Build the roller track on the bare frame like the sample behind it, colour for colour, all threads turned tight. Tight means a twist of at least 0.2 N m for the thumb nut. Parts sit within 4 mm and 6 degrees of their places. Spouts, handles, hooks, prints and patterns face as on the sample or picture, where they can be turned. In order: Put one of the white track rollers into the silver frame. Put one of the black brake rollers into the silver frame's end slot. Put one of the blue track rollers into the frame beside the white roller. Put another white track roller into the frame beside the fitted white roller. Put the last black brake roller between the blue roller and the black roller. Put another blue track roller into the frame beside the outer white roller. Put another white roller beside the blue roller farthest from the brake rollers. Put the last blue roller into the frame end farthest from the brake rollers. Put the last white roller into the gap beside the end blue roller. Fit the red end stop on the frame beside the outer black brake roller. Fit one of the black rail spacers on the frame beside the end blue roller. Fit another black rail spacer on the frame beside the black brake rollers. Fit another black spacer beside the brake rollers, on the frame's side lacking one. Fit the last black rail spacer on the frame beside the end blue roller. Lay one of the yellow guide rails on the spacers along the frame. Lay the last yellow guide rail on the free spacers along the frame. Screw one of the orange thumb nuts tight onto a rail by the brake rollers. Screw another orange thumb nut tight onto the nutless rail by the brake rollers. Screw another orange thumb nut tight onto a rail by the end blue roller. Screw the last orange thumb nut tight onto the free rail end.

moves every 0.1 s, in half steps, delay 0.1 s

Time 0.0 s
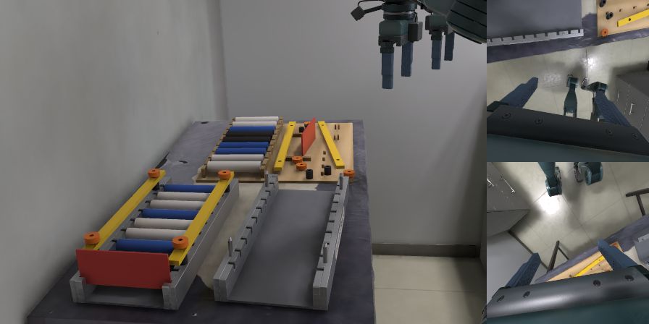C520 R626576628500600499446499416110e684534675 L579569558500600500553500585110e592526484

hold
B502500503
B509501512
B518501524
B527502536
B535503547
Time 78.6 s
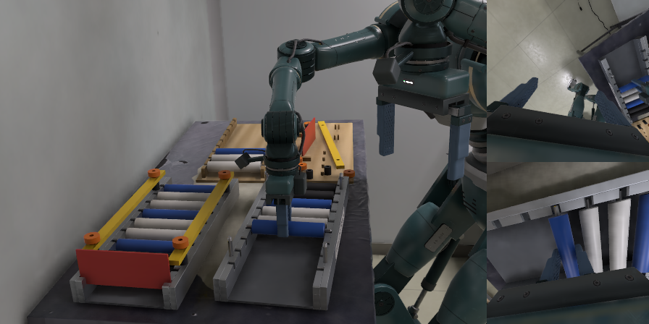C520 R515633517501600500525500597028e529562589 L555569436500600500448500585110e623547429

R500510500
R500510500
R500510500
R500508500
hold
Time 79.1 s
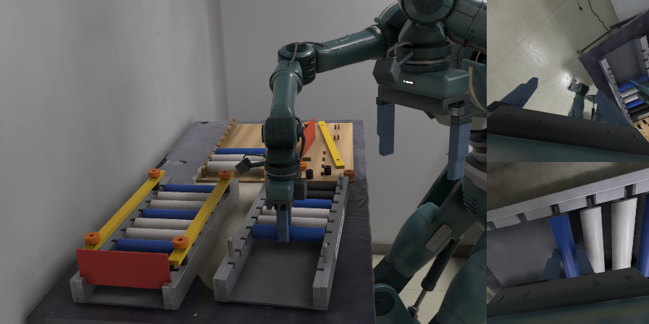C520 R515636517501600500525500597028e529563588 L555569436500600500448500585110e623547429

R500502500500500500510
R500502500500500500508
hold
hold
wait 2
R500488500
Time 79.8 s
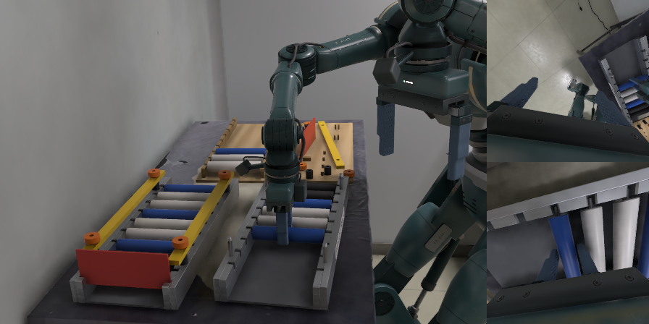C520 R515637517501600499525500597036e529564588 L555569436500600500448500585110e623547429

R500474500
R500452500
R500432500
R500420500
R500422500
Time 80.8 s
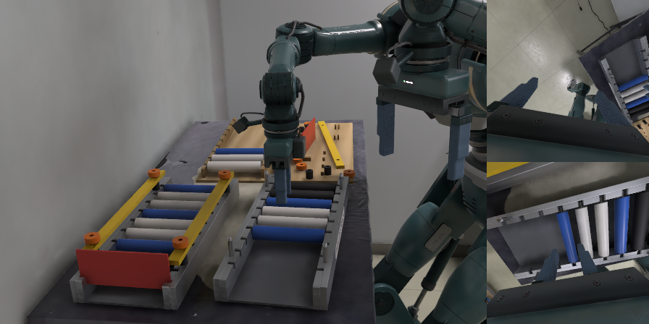C520 R515614517501600499525500597036e528552590 L555569436500600500448500585110e623547429

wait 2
B500503498
B500508496
B500514493
B500519490
B500524488
B501529486
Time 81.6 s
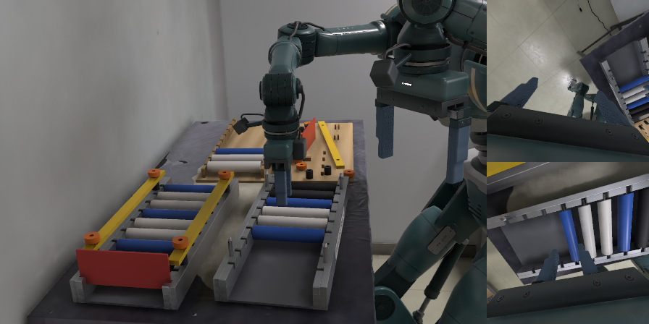C520 R515614513501600499527500596036e530552585 L553569432500600500450500587110e621547422

B501533484
B501535482
B501536481
B501537481
B501537481
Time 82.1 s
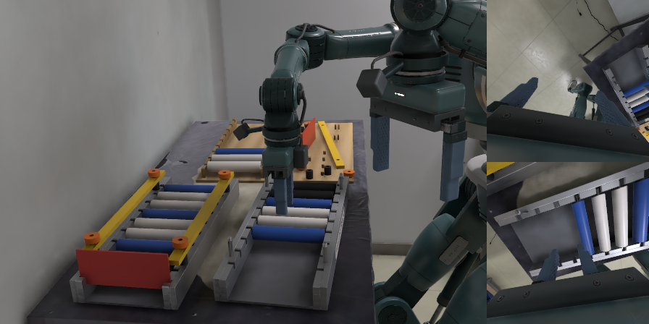C520 R514614502501600499533500594036e534552573 L547569419500600500456500590110e614547404

B501536482
B501534483
B501531484
B501527486
B501523488
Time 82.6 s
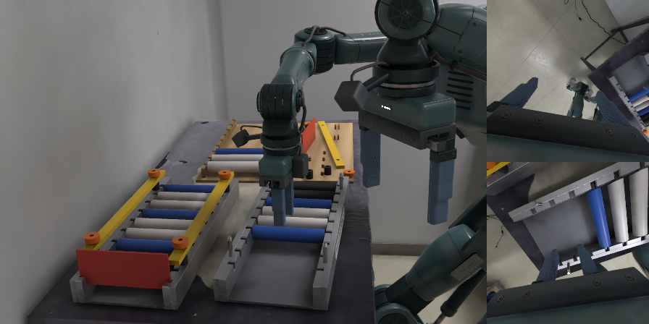C520 R513614491501600499539500592036e537552562 L541569406500600500461500592110e606547388

B501518491
B500513494
B500507497
hold
hold
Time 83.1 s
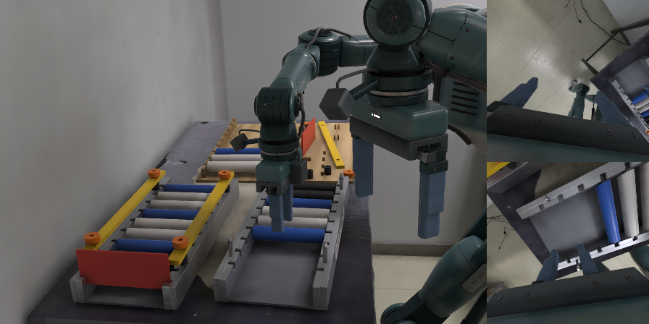C520 R512614487501600499541500591036e538552557 L538569401500600500464500593110e604547382

hold
hold
hold
R497500511500500500505
R495500529500498500500
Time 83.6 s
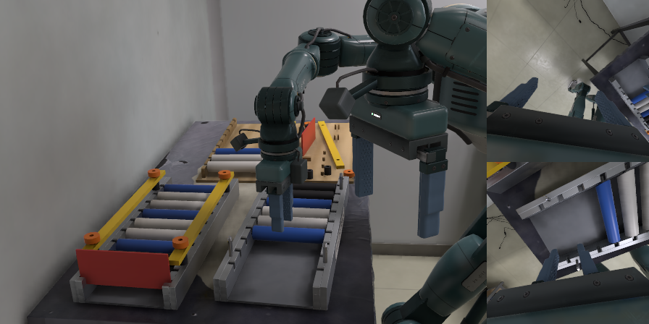C520 R512614488501600499541500591038e537551558 L538569401500600500464500593110e604547382

R491502556
R487502578500496500500
R483502596500496500500
R482502607500494500500
R482502613502494499500
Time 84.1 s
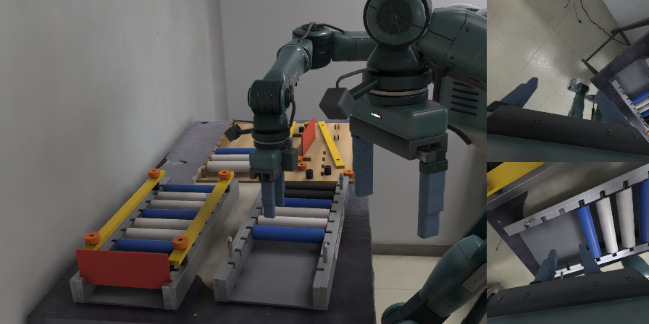C520 R508614508500600499538501593041e536550578 L538569401500600500464500593110e604547382

R482502613502494499500
R481502611501494497500
R480502612
R480502614500496500500
R482502613500494500500
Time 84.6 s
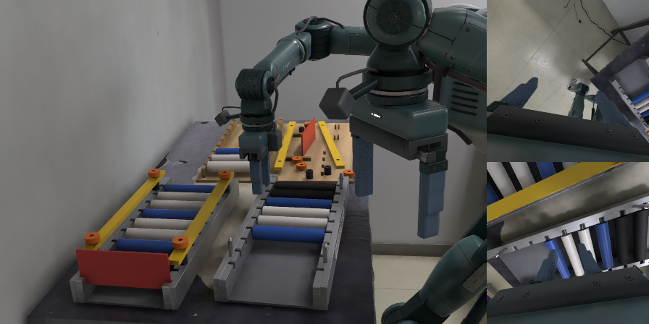C520 R503615538501600499533501594041e542551602 L538569401500600500464500593110e604547382

R481500611500494500500
R481502611502494499500
R481502611502494499500
R481502611502494499500
R480502612500496500500
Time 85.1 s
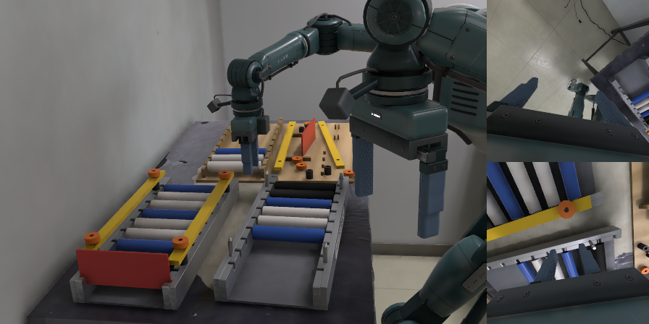C520 R498615567501600500528500596041e551552619 L538569401500600500464500593110e604547382

R480502612500496500500e535500543
R481502611500494500500e533496538
R481500611500494500500
R481502611503494501500
R480502612503494501500
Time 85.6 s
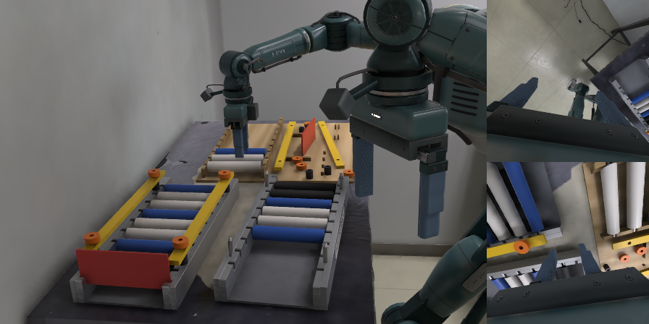C520 R493616597500600499523500597041e560552629 L538569401500600500464500593110e604547382

R480504612500494500500
R480508612500496500500
R481514611502496499500
R482522607502494499500
R484532593501494502500
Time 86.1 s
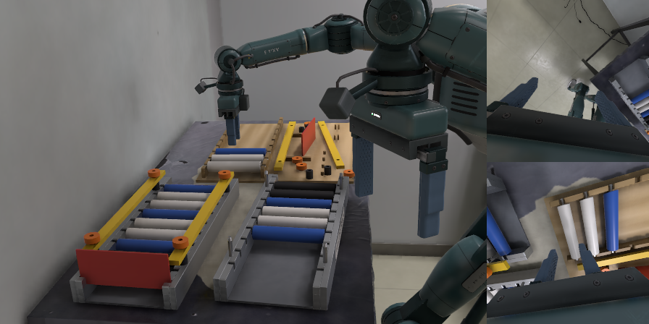C520 R488619626501600500519500598041e562555631 L538569401500600500464500593110e604547382

R488542573501496502500
R493538542
R495530516
R497516503
R498508501
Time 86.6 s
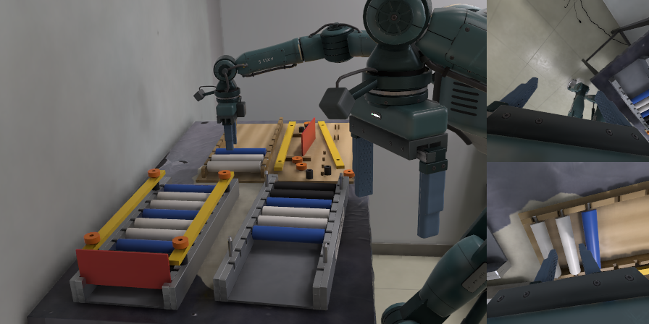C520 R486627636500600500517500599041e560559629 L538569401500600500464500593110e604547382

hold
hold
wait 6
R498500501
hold
hold
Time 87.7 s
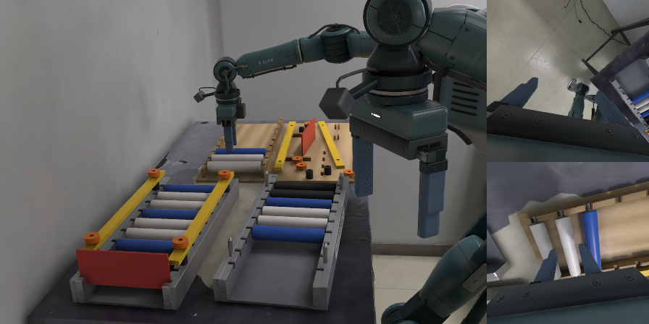C520 R486627637500600500517500599041e559559629 L538569401500600500464500593110e604547382

hold
R504508499
R508520499
R511536501
R508546499
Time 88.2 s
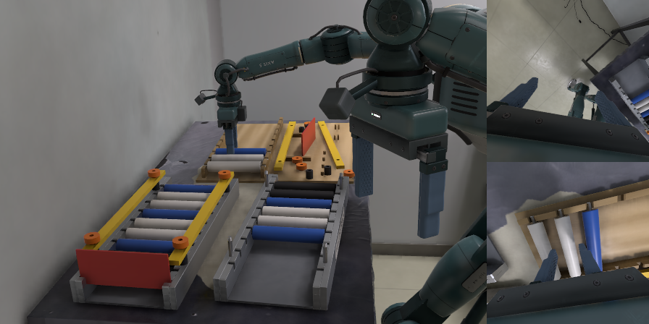C520 R488633637500600500517500599041e560561629 L538569401500600500464500593110e604547382

R506542498
R502530499
R500514500
R500504500
R500500500
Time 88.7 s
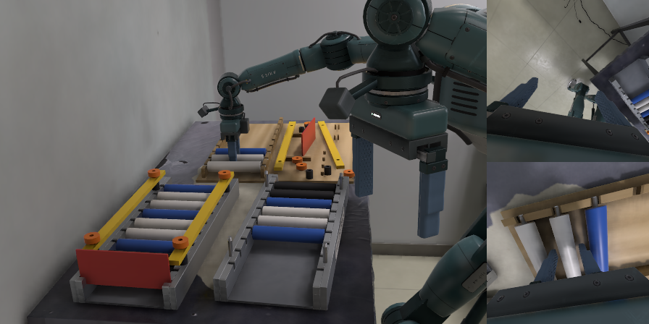C520 R488638636500600500517500599041e560564629 L538569401500600500464500593110e604547382

hold
R500500500500502500482
hold
R500500500500500500500
hold
R500498500
R500488500500500500493
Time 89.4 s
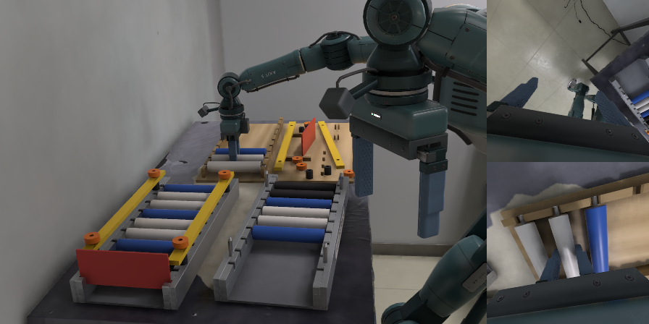C520 R488638636500600500518500598028e560564629 L538569401500600500464500593110e604547382

R500472500500500500504
R499444496
R502424487e511458513
R507414464
R511420437500502500500
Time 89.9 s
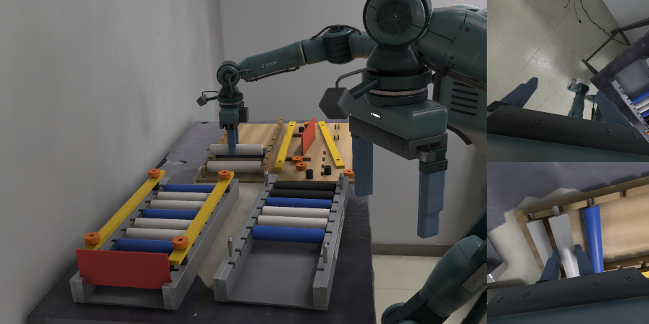C520 R488626635500600500518500598028e563556632 L538569401500600500464500593110e604547382

R516438413
R517458398499502498500
R519476391
R519486389
R520494388498502501500
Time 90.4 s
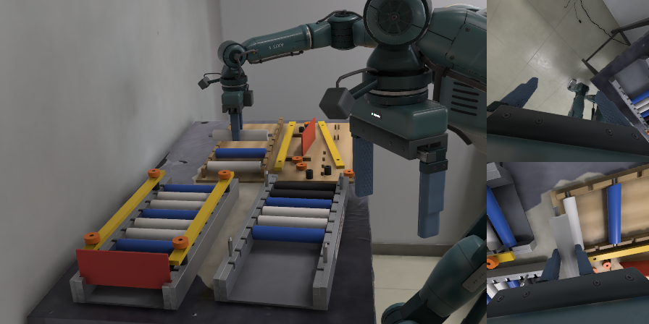C520 R493613610500600500519500598028e563551632 L538569401500600500464500593110e604547382

R520496388
R522498388499502498500e472488473
R522500386499502498500
R520500386
R519500389498502501500
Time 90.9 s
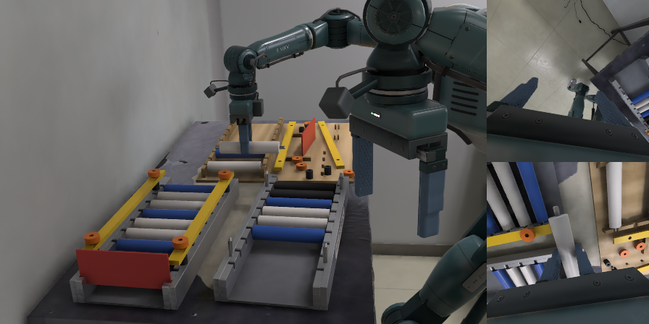C520 R499612578500600500521500598028e556550625 L538569401500600500464500593110e604547382

R519500389
R520500388500502500500
R520500388
R520500388500502500500
R520500388e461496426
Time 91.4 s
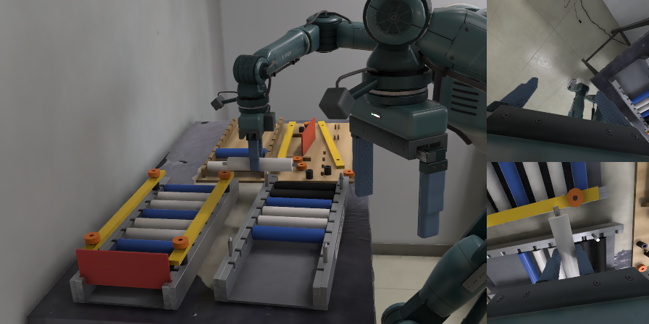C520 R504613548500600500522499597028e545550610 L538569401500600500464500593110e604547382

R520500388497502499500e463496419
R519504389e470496419
R519510389500502500500e472506412
R519520391500502500500e477512409
R521530396
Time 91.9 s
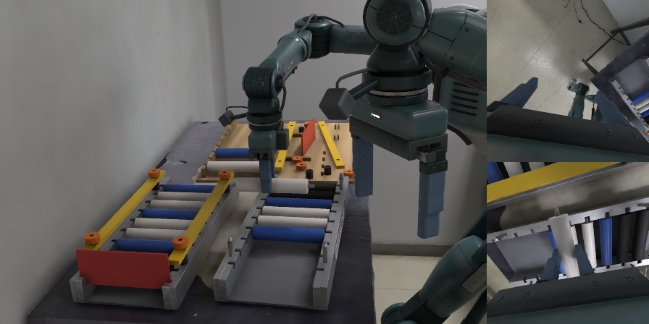C520 R509614522501600500524499597028e537550587 L538568401500600500464500593110e604546382

R517548417
R511554437
R506550467
R502534487
R499518498
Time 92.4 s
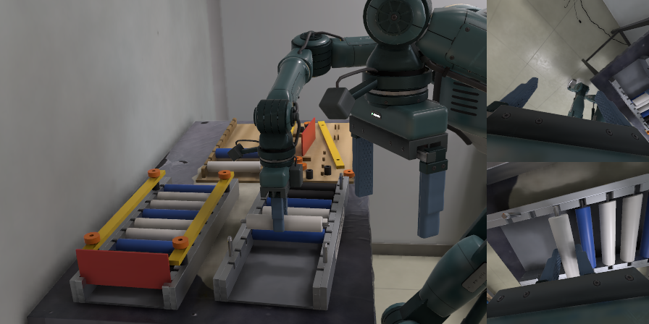C520 R512626505501600500525500597028e536557574 L538569401500600500464500593110e604547382

hold
hold
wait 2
R500500500500502500500
hold
hold
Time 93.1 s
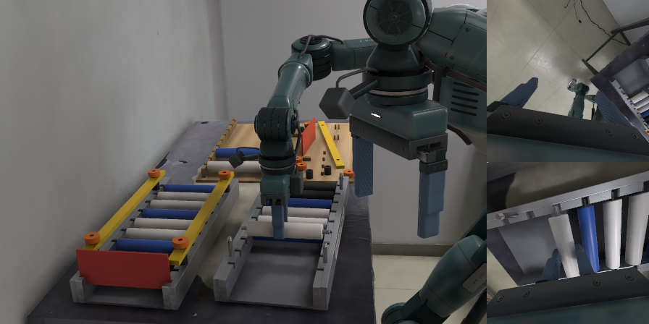C520 R512628505501600500525500597028e536557574 L538569401500600500464500593110e604547382

hold
R498502501
R498506501501500502500
R497508499
R497510499
R498510501
R501510502
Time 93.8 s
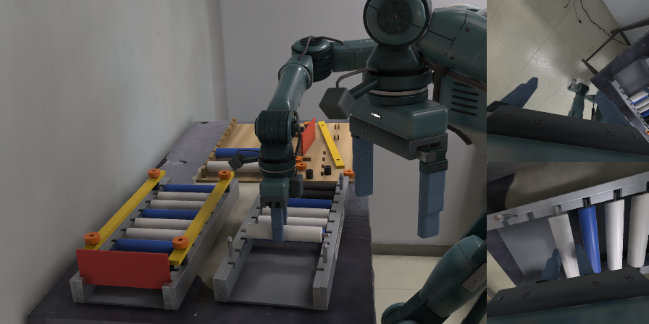C520 R511629505501600500525500597028e536558574 L538569401500600500464500593110e604547382

R501510502
R500512500
R500512500
R500510500
R500508500
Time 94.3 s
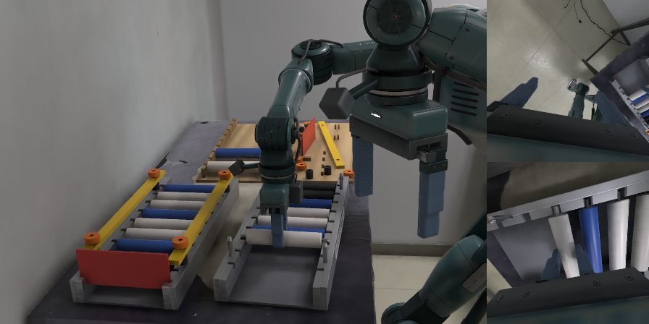C520 R511633505501600500525500597028e536560574 L538569401500600500464500593110e604547382

R500508500
R500510500
R500510500
R502510499
R502510499
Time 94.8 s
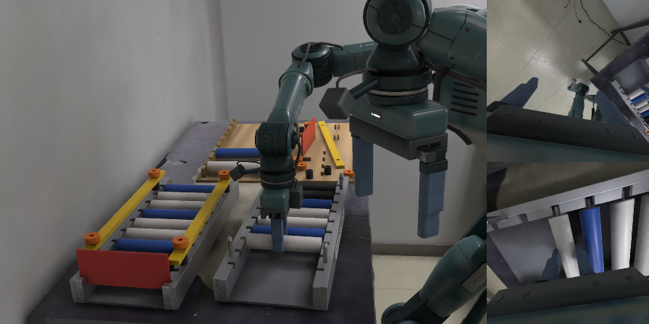C520 R511635505500600500525500597028e536561573 L538569401500600500464500593110e604547382

R500508500
hold
R500502500500500500510
R500502500500500500508
hold
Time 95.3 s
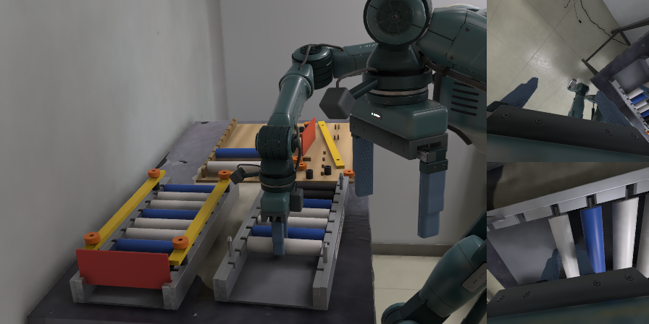C520 R511636505501600500525500597034e536562573 L538569401500600500464500593110e604547382

hold
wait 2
R500488500
R500474500
R498450507
R497432518500500500505
